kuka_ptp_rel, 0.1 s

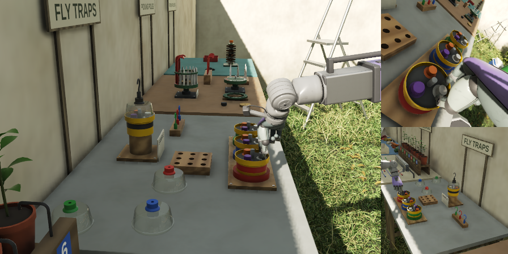R joints -5 82 102 -34 -84 100, 649 -47 86, 4 5 -100, 1 -100 -5, 3, tips 15 31 122, 15 66 123, 7 32 70, -8 28 65, -17 31 57. Torso joints 672. Base. Camera 822 1071 521, 4 -95 -30, -100 -4 0

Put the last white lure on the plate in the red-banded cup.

GRIP(3.7)
